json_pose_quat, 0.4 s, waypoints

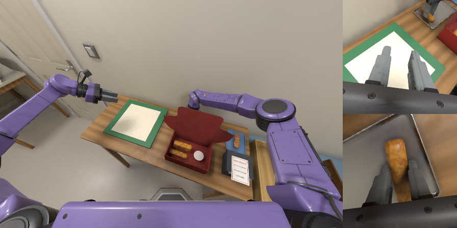R 556 -118 25, -15 9 -98, 57 82 -1, 29. L 567 295 249, 28 -77 -57, -94 -34 1, 30. Base. Head 0 52. Camera 126 0 665, 62 0 -78, 0 -100 0
{"right": {"position": [0.556, -0.118, 0.025], "rotation": [0.084, -0.296, -0.951, -0.023], "gripper": 0.029}, "left": {"position": [0.567, 0.295, 0.249], "rotation": [0.268, 0.726, -0.508, 0.377], "gripper": 0.030}, "base": [0.000, 0.000, 0.000], "head": [0.000, 0.901]}

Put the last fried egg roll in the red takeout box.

{"right": {"position": [0.556, -0.114, 0.046], "rotation": [0.084, -0.301, -0.949, -0.028], "gripper": 0.027}}
